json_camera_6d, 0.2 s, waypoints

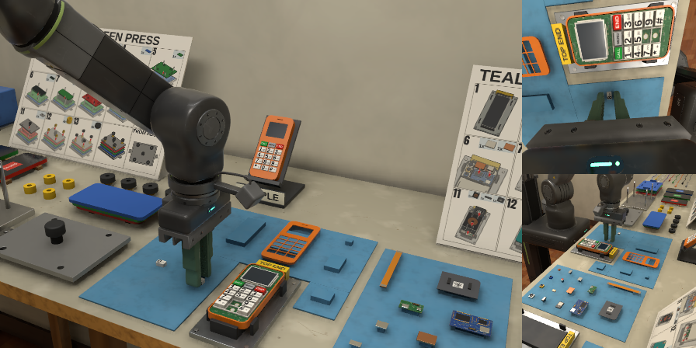R -88 139 772, -1 92 40, -44 35 -83, 17. Camera 454, 1 -92 -40
{"arm": {"position": [-0.088, 0.139, 0.772], "rotation": [0.899, 0.186, -0.398, -0.439, 0.354, -0.826], "gripper": 0.017}}

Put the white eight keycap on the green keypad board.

{"arm": {"position": [-0.087, 0.140, 0.771], "rotation": [0.898, 0.186, -0.398, -0.439, 0.354, -0.826], "gripper": 0.012}}
